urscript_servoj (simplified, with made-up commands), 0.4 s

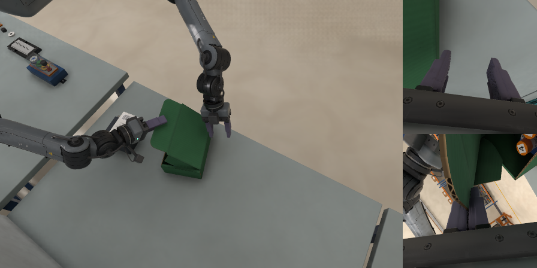R joints -11 28 -15 96 -46 7 -64, 390 -92 200, 41 85 -32, -43 -13 -90, 6. L joints 47 7 -68 50 -43 -32 28, 574 -9 118, 27 -25 -93, 93 30 19, 56. Torso joints 650. Base. Camera 772 -412 932, -28 40 -87, 89 46 -7
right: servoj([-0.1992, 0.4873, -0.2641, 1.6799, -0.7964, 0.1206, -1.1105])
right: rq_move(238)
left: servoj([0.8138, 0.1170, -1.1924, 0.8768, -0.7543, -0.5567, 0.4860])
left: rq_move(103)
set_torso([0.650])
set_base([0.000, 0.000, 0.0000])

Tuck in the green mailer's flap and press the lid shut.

right: servoj([-0.1766, 0.4622, -0.3170, 1.5136, -0.7284, 0.4092, -1.4094])
right: rq_move(244)
left: servoj([0.7867, 0.0409, -1.2416, 0.7016, -0.6231, -0.4481, 0.3696])
set_base([0.000, 0.000, -0.0001])
